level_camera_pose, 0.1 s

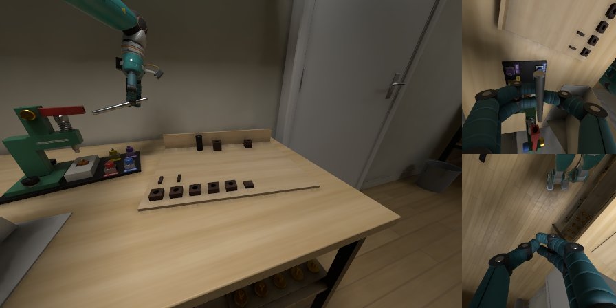R 352 -67 -76, 0 100 0, -80 -1 60, 0, tips 0 -7 145, 12 3 146, -12 3 146. L -305 79 496, -8 94 -33, 49 -26 -83, 4, tips 0 13 128, 12 -8 130, -12 -9 130. Base. Head 37 26. Camera 269, 0 44 90, 100 0 0
R588483231500600500420499560000t500500500i500500500m500500500 L424520374492594467549474417004t500500500i500500500m500500500 B500500500 E500500

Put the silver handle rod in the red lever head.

Rt500501500i500499499m500499499 L423522374492593465548473416000t500487493i500511493m500515490
